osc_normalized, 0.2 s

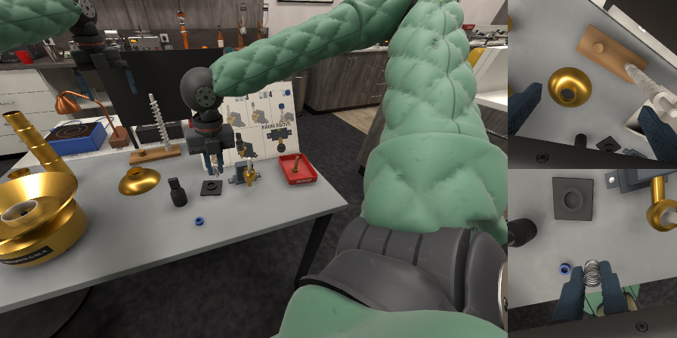R 506 -236 146, 0 0 -100, -36 -93 0, 18. L 901 -111 281, 0 0 -100, 0 -100 0, 110. Camera 128 -59 475, 60 -50 -63, -64 -77 0

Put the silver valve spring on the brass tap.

[-0.011, -0.134, 0.215, 0.000, 0.000, 0.000, 0.75, 0.002, -0.001, -0.002, 0.000, 0.000, 0.000, -1.00]
